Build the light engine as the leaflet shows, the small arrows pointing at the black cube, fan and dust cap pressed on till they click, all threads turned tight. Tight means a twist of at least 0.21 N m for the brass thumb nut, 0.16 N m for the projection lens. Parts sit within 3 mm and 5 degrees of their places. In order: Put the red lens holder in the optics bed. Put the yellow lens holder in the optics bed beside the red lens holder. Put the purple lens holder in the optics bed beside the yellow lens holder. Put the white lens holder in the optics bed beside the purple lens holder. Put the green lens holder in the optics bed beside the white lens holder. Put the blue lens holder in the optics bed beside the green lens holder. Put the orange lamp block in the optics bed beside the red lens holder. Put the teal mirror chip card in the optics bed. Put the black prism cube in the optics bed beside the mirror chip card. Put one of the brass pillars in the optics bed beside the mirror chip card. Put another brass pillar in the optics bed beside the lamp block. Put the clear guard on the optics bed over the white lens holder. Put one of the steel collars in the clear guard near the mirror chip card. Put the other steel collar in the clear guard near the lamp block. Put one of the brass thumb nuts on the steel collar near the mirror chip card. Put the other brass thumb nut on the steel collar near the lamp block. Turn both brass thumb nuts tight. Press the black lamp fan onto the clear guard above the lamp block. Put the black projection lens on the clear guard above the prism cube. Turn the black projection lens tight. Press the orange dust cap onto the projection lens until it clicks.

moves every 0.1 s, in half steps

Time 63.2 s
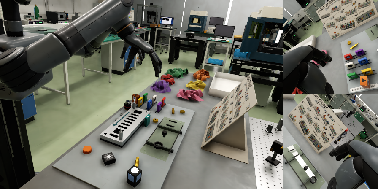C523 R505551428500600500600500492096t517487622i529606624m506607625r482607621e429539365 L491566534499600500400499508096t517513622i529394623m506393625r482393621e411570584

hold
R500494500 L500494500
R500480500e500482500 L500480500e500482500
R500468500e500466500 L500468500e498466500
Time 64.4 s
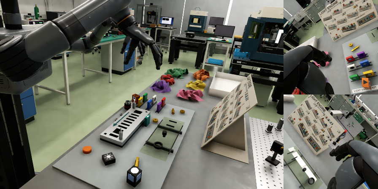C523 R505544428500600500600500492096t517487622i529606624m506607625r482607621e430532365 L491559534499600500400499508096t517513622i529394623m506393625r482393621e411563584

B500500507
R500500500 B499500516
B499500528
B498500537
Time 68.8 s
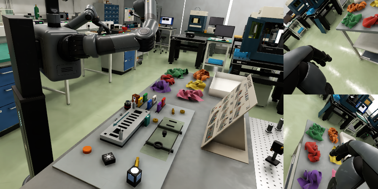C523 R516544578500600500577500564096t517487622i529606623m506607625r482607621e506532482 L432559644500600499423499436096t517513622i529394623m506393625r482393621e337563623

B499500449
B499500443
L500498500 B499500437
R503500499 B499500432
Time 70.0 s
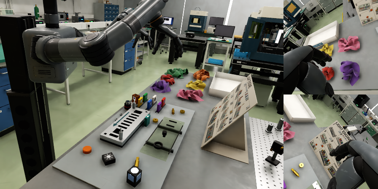C523 R534544484500600500600500507096t517487622i529606623m506607625r482607621e468532410 L505559587499600500400499494096t517513622i529394623m506393625r482393621e418563625

B498500419
B498500422
B498500426
B498500430
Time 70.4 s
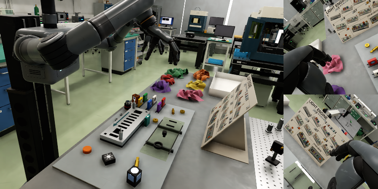C523 R523544445500600500598500481096t517487622i529606623m506607625r482607621e443532393 L522559551499600500402499520096t517513622i529394623m506393625r482393621e445563613

B499500435
B499500441
B499500449
R501500502 L499500503 B499500456
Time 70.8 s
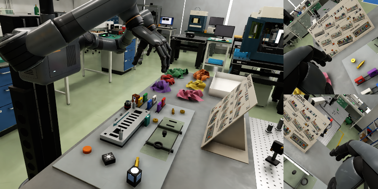C523 R511544422500600500593500464096t517487622i529606623m506607625r482607621e423532383 L528559527499600500407499536096t517513622i529394623m506393625r482393621e464563599

B499500463
B499500471
L499500503 B500500479
R502500504 B500500488
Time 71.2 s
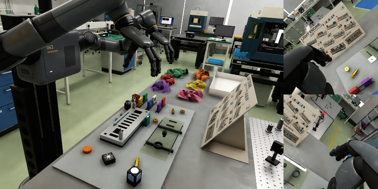C523 R504544412500600500590500457096t517487622i529606623m506607625r482607621e411532380 L529559516499600500410499543096t517513622i529394623m506393625r482393621e472563591

L502500504
hold
R499498503
hold
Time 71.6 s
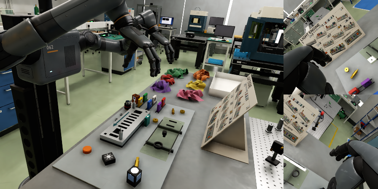C523 R504544412500600500590500457096t517487622i529606623m506607625r482607621e411532380 L530559515499600500410499544096t517513622i529394623m506393625r482393621e473563591

hold
hold
R501500502
R501502506504500498500
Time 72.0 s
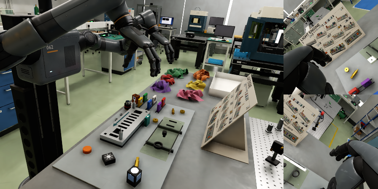C523 R504544412500600500590500457096t517487622i529606623m506607625r482607621e411532380 L529559515499600500410499544096t517513622i529394623m506393625r482393621e473563591

R503506514510498497500
R503508523516496496500e499508498
R505510533522496496500e499508498
R506512544529496495500e496512496
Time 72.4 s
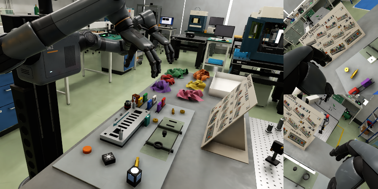C523 R505546418503599514591503459096t517487622i529606623m506607625r482607621e411533379 L529559515499600500410499544096t517513622i529394623m506393625r482393621e473563591

R505512555537494493500e492518493
R503510565543496492500e492522493
R502504571553498494500e492526493
R499494574560498495500e489528492
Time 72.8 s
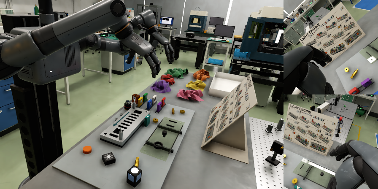C523 R506547434506588547593512464096t517487622i529606623m506607625r482607621e409538378 L529559515499600500410499544096t517513622i529394623m506393625r482393621e473563591

R498484577568502498500e487530491
R497474575576506500500e487536491
R495458567584508503500e485540492
R497446553593512507500e482536491
